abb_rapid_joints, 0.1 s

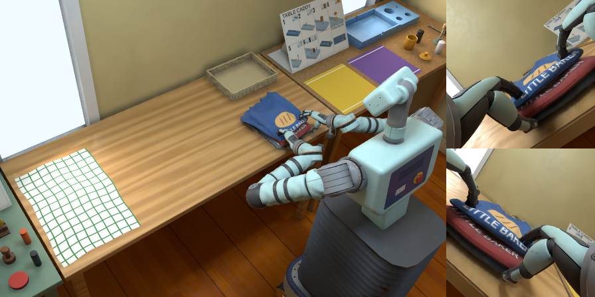R joints 33 40 -44 129 16 -81 91, 489 -84 45, 43 24 -87, 89 7 46, 62, tips 12 2 105, 18 77 106, 3 78 105. L joints 48 39 -66 129 13 -107 123, 471 55 45, 53 -16 -83, -85 -6 -53, 51, tips 13 -8 104, 18 -71 106, 4 -72 105. Torso joints 190. Base. Camera -445 1174 1491, 52 -44 -73, -60 -80 6
T_ROB_R: MoveAbsJ [32.9,39.5,-43.8,129.1,16.2,-80.9,90.9], vmax, fine, tool0;
T_ROB_R: g_MoveTo 62.5;
T_ROB_R: Set_thumb [12.3,2.2,105.0];
T_ROB_R: Set_index [17.6,76.6,105.7];
T_ROB_R: Set_middle [3.4,77.9,105.2];
T_ROB_L: MoveAbsJ [47.7,38.6,-66.4,128.9,13.2,-106.6,123.3], vmax, fine, tool0;
T_ROB_L: g_MoveTo 51.2;
T_ROB_L: Set_thumb [12.9,-7.8,104.3];
T_ROB_L: Set_index [17.6,-71.2,105.5];
T_ROB_L: Set_middle [3.7,-72.0,105.1];
Set_torso [189.9];
Set_base [0.0,0.0,0.0];

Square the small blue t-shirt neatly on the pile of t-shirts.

T_ROB_R: MoveAbsJ [33.0,39.5,-43.8,129.0,16.4,-80.9,90.9], vmax, fine, tool0;
T_ROB_R: g_MoveTo 62.9;
T_ROB_R: Set_thumb [12.3,0.2,104.0];
T_ROB_R: Set_index [17.6,76.7,104.7];
T_ROB_R: Set_middle [3.3,76.2,105.3];
T_ROB_L: MoveAbsJ [47.7,38.7,-66.3,129.0,13.4,-106.5,123.3], vmax, fine, tool0;
T_ROB_L: g_MoveTo 49.3;
T_ROB_L: Set_thumb [12.9,-9.8,104.3];
T_ROB_L: Set_index [17.5,-70.7,105.5];
T_ROB_L: Set_middle [3.7,-71.4,105.2];
Set_base [0.1,-0.1,0.0];
